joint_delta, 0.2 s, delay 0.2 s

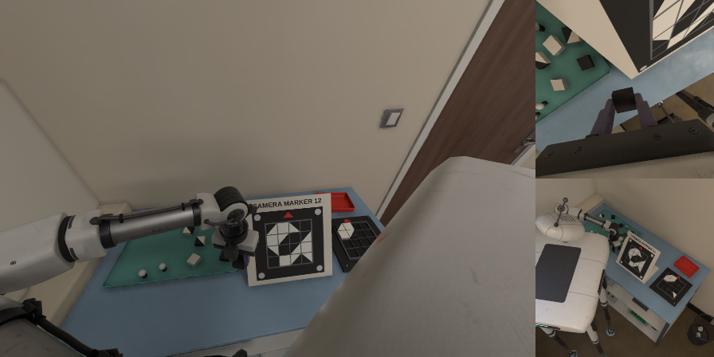R joints -38 108 88 140 -103 -78 -47, 501 -173 164, 1 0 -100, -81 -59 -1, 35. Torso joints 662. Base. Head -40 37. Camera 236 -56 668, 61 -52 -60, -65 -76 0

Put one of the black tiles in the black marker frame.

R722490493508498493281490
